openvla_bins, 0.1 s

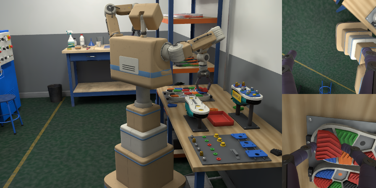R 463 -38 1976, 10 95 31, -99 13 -8, 47, tips 0 -32 146, 0 31 146. L -38 -421 2238, 2 95 30, 68 20 -70, 126, tips 0 75 146, 0 -74 147. Base. Camera 649, -2 -95 -30

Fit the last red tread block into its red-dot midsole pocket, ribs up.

129 129 129 128 93 115 65 128 128 128 128 128 128 128 128 128 128 128 128 255 128 128 128 128 128 128 128 128 128
